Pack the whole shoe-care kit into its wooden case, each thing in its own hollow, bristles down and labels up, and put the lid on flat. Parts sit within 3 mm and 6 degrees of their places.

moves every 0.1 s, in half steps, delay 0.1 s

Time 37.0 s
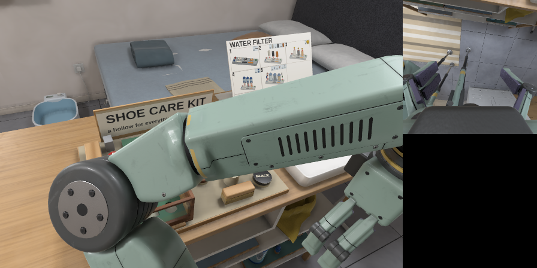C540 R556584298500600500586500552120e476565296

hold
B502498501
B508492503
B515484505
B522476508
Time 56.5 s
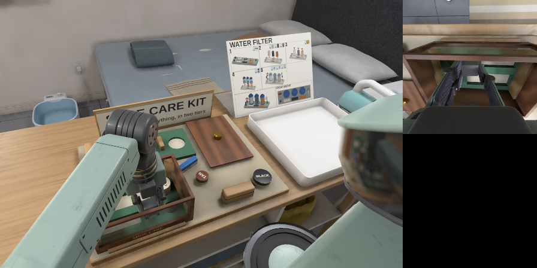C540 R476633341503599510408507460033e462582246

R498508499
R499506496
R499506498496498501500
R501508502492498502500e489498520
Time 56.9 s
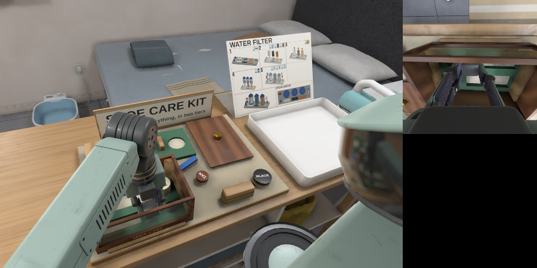C540 R476635340503600510408506460033e462582246

R501510504491500505500e484502525
R501510504493500504500e486506523
R501510504492500502500e488502522
R501510502492500502500e489502520
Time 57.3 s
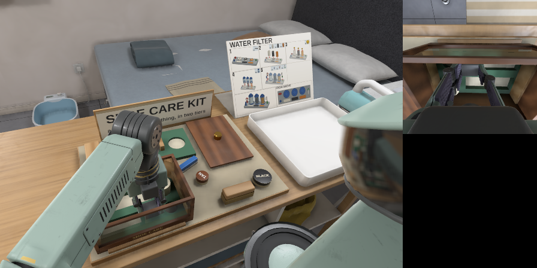C540 R476637341501600504409502460033e459582250

R501508502e492502517
Re497502505
R500502500500500500500
hold
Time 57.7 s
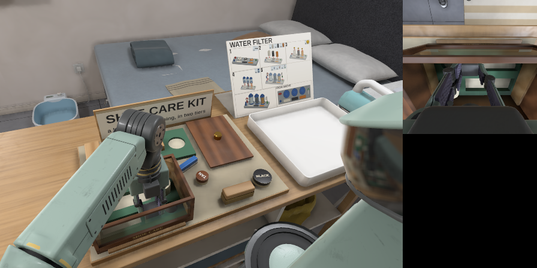C540 R476638341499600501409500460033e458583253

R500502500500500500527
hold
hold
hold
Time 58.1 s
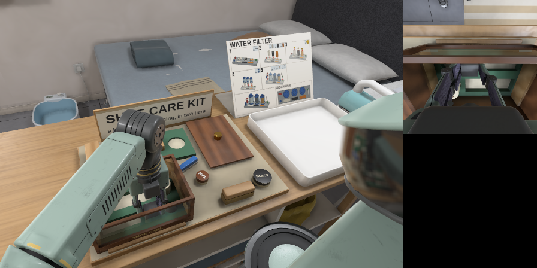C540 R476638341499600500409500460042e458583253

hold
hold
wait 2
R500498500
R501480502
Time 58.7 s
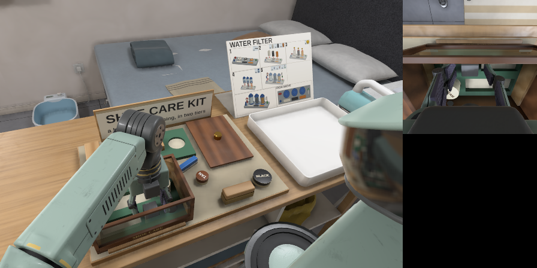C540 R476638341499600501409500460060e458583253

R499456502
R487432512
R474420524
R456426542
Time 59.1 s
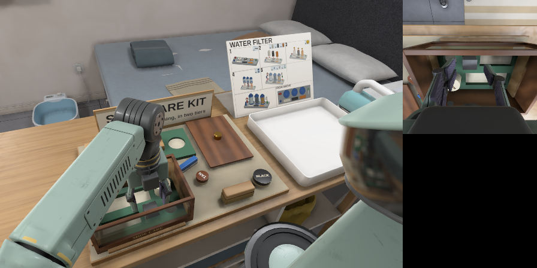C540 R474628343499600501408500460060e459578255

R440442559
R427468571
R422488576
R420502577
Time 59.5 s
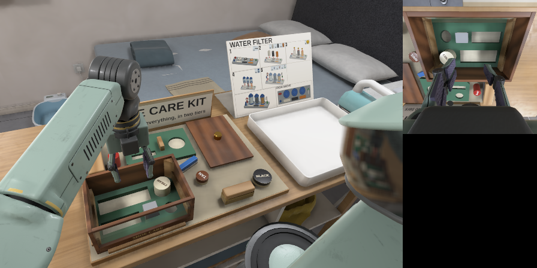C540 R463618354500600500408500460060e457575265

R418508577
R419514579501500502500
R417518580
R419524579501500502500
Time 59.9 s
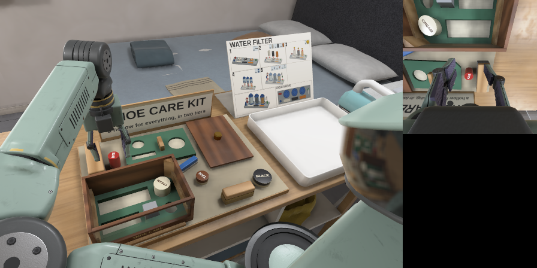C540 R444619372501600500408501460060e453577286

R420530577
R428540568
R441550554
R460548536
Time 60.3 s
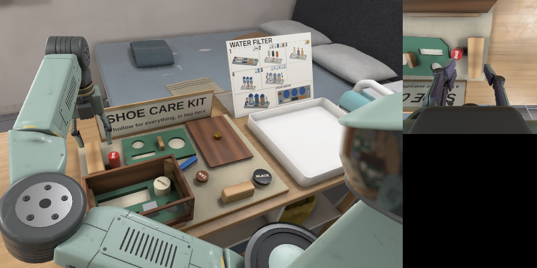C540 R429625387501600499408501460060e452583303

R481542520
R493526506
R499514502
R498506501
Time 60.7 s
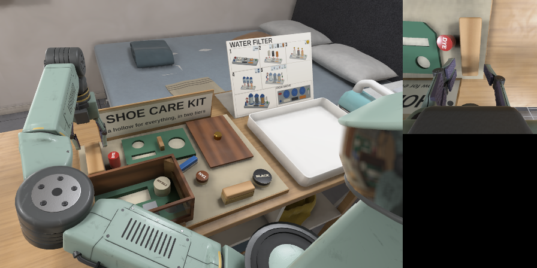C540 R425632390500600500408500460060e451586305

hold
hold
hold
R499514498
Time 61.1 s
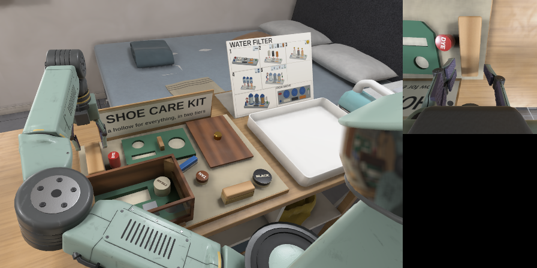C540 R425633390500600500408500460060e451586305

R501528496
R501532496
R501526498
R500516500
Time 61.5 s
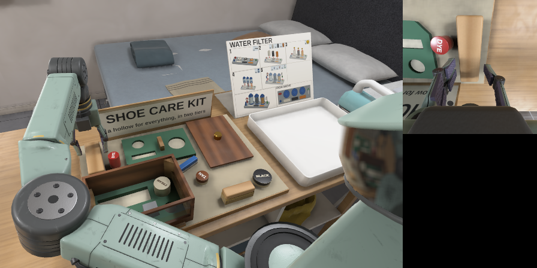C540 R425639390500600500409500460060e450589304

hold
hold
hold
R500500500500500500475
hold
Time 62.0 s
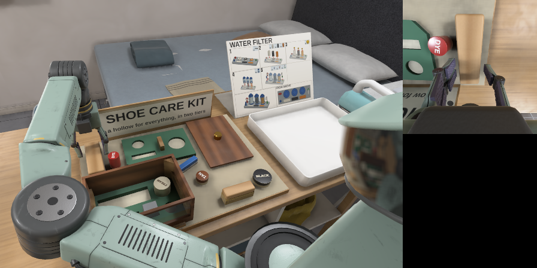C540 R425640390500600500409500460060e450589304

hold
hold
hold
hold
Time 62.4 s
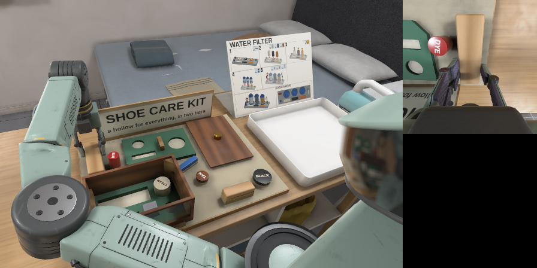C540 R425640390500600500409500460044e450589304

hold
hold
R500488500
R502464499500502500500
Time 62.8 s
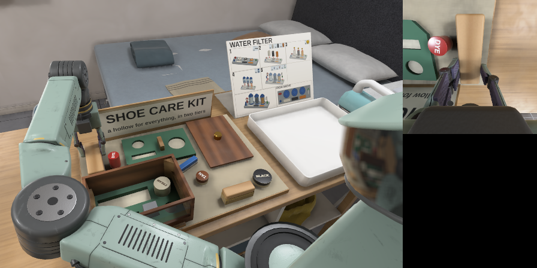C540 R425640390500600500409500460043e450589304

R505434496500506500500
R511410488500512500500
R519404480498522501500
R526414474498532501500
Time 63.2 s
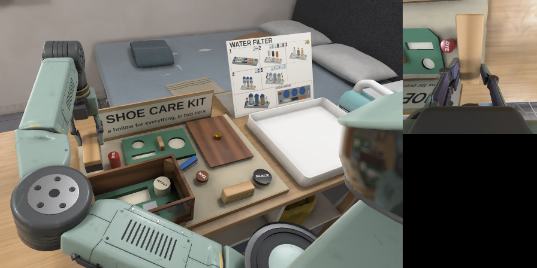C540 R427625388500600500406500466043e452583304

R531430470498536501500
R534446467498538501500
R534462467498538501500
R532474468498538501500
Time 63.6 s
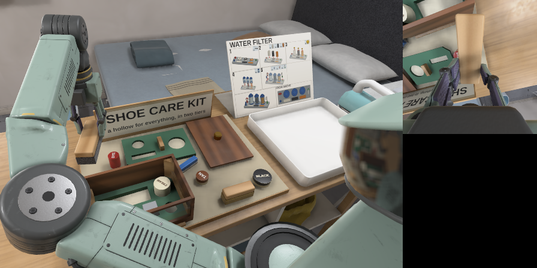C540 R433611382498600500400498492043e454576299

R532480468498538501500
R532484468498538501500
R532488468499538502500
R533492470499538502500
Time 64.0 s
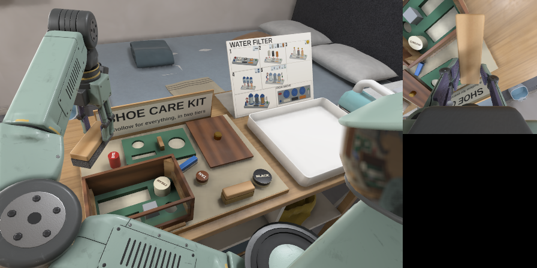C540 R440607375497600500402497520043e454574291

R532494468498538501500
R532494468498538501500
R533496470500538500500
R535498469500538500500
